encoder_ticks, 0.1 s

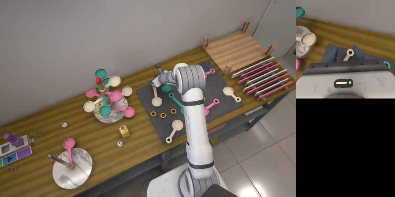R joints 16 47 103 108 26 42, 721 -92 107, 66 25 -71, 35 -94 0, 48. Torso joints 611. Base. Camera 33 199 1193, 46 -17 -87, -42 -91 -5
2231,2581,3225,3282,2349,2525,48,611,0,0,2048

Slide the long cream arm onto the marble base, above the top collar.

2235,2629,3196,3359,2342,2464,48,611,0,0,2048
